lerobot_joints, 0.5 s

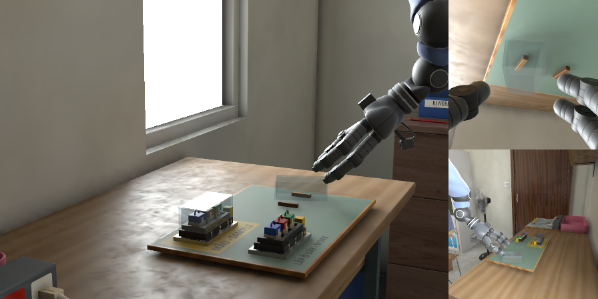R joints 120 20 -128 140 -62 -46 104, 664 -50 87, 72 14 -68, -19 98 0, 72, tips 0 -48 176, 15 46 178, -15 46 178. Torso joints 546. Camera 448 1283 406, 30 -93 -21, -95 -31 0
{"j1.pos": 120.3, "j2.pos": 19.9, "j3.pos": -127.5, "j4.pos": 140.1, "j5.pos": -62.3, "j6.pos": -46.0, "j7.pos": 103.9, "grip.pos": 47, "thumb_x.pos": 0.0, "thumb_y.pos": -47.9, "thumb_z.pos": 176.4, "index_x.pos": 15.2, "index_y.pos": 46.3, "index_z.pos": 178.1, "middle_x.pos": -15.2, "middle_y.pos": 46.2, "middle_z.pos": 178.2, "t1.pos": 545.9}

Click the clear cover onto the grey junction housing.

{"j1.pos": 117.6, "j2.pos": 21.1, "j3.pos": -127.6, "j4.pos": 137.2, "j5.pos": -60.2, "j6.pos": -47.1, "j7.pos": 99.1, "grip.pos": 41, "thumb_x.pos": 0.0, "thumb_y.pos": -42.9, "thumb_z.pos": 176.4, "index_x.pos": 15.2, "index_y.pos": 41.3, "index_z.pos": 178.1, "middle_x.pos": -15.2, "middle_y.pos": 41.3, "middle_z.pos": 178.1, "t1.pos": 545.9}
